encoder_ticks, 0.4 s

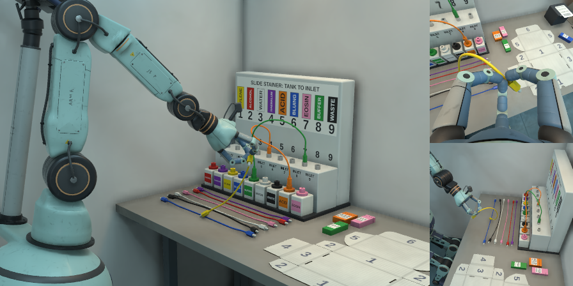R joints 17 -11 136 6 -8 117, 446 -147 255, 74 -27 -61, -57 -73 -37, 2, tips 0 -6 133, 15 7 132, -3 4 133. Torso joints 150. Base. Camera -595 -1218 610, 63 75 -21, 76 -65 0
2239,1926,3592,2120,1956,3374,2,0,-6,133,15,7,132,-3,4,133,150,0,0,2048

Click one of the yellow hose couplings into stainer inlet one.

2083,1889,3638,2139,1939,3496,0,0,-1,130,10,5,129,2,-1,129,150,0,0,2048
